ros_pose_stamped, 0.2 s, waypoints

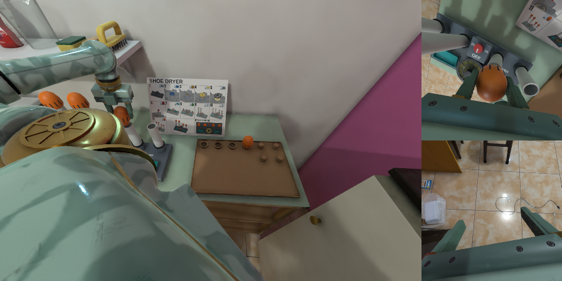R -203 -455 516, -41 -42 -81, -84 51 16, 110. L 136 632 1029, -11 7 -99, 85 -51 -14, 52. Base. Head 50 49. Camera 108 60 1395, 43 50 -75, 76 -65 0
right_pose: {position: {x: -0.2032, y: -0.4548, z: 0.5159}, orientation: {x: 0.488, y: -0.816, z: 0.079, w: 0.300}}
right_gripper: {position: 0.1100}
left_pose: {position: {x: 0.1357, y: 0.6316, z: 1.0288}, orientation: {x: -0.867, y: -0.493, z: 0.032, w: 0.061}}
left_gripper: {position: 0.0522}
base: {forward: 0.0000, left: 0.0000, turn_left: 0.000}
head: {pan: 0.867, tilt: 0.851}

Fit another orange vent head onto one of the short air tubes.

right_pose: {position: {x: -0.2031, y: -0.4549, z: 0.5158}, orientation: {x: 0.488, y: -0.816, z: 0.079, w: 0.300}}
left_pose: {position: {x: 0.1357, y: 0.6318, z: 1.0234}, orientation: {x: -0.867, y: -0.493, z: 0.032, w: 0.061}}
left_gripper: {position: 0.0422}
base: {forward: 0.0001, left: 0.0000, turn_left: 0.000}
